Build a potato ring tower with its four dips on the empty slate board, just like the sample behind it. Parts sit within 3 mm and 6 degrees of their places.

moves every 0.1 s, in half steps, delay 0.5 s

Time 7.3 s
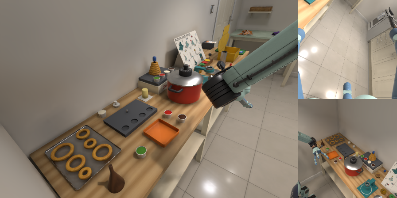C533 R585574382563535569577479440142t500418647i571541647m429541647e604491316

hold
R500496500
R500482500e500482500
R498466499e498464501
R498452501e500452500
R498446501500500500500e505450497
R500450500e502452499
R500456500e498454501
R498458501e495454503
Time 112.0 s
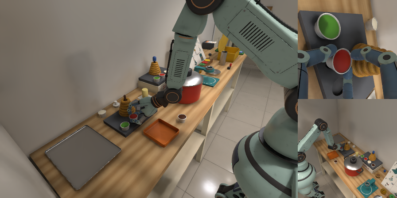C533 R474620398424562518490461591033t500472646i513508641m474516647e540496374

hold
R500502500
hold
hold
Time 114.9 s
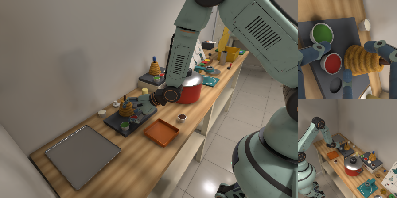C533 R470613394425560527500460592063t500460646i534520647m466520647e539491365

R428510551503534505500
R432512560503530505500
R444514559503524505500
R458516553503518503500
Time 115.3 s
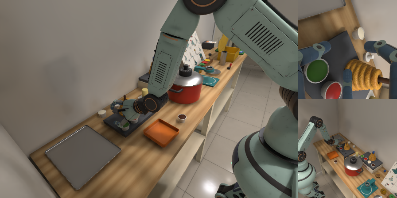C533 R456612391429557542519459589064t500460646i534520647m466520647e532495357

R471516544
R483516533
R493510519
hold
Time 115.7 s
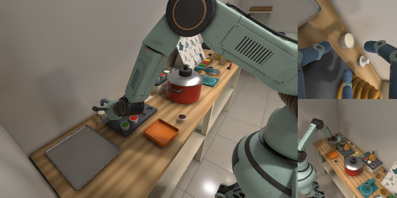C533 R438615403441553561544458579064t500460646i535520647m466520647e522509355

hold
R500500500
R498502501
R491508510
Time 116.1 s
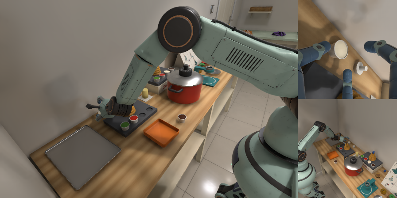C533 R433618411445552565549457576064t500460646i535520647m466520647e519515357

R483516518500502500500
R482522520
R485522517
R488518513
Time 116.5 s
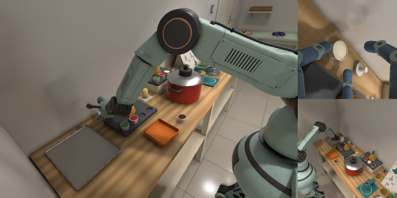C533 R433618412444552565549457576064t500460646i535520647m466520647e519516358

R491514510
R494506507
hold
R500500500
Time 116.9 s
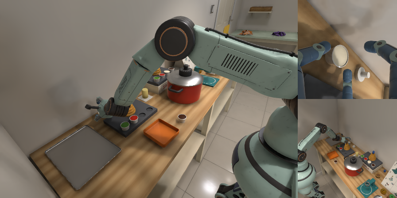C533 R430622415445552565549457576064t500460646i535520647m466520647e518521359

Rt500506500i495497500m505497500
Rt500512500i490494500m511494500
Ri490494500m511494500
Rt500510500i490494500m510494500
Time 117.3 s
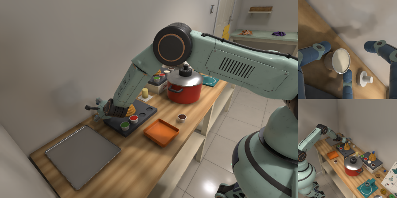C533 R428624417445552565549457576064t500460646i535520647m466520647e517525360

Rt500502499i497498499m504497498
Rt500505497i494497496m508493495
Rt500509496i491495495m512489493
Rm511490495
Rt500512496i493496497m511489495
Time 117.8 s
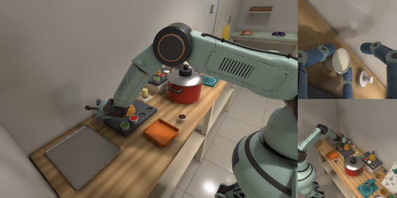C533 R428624417445552565549457576047t500469647i527516647m473517647e517525360

Ri497498499m509488496
hold
Rm508486496
hold
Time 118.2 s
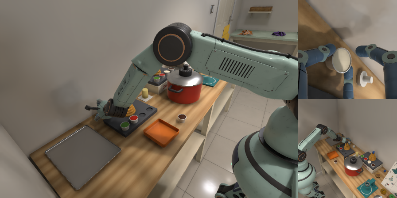C533 R428624417445552565549457576037t500470646i518511643m477517646e517525360

R501496498
R501478496
R500456492500498500500
R497442472500492500500t500511497m509485495
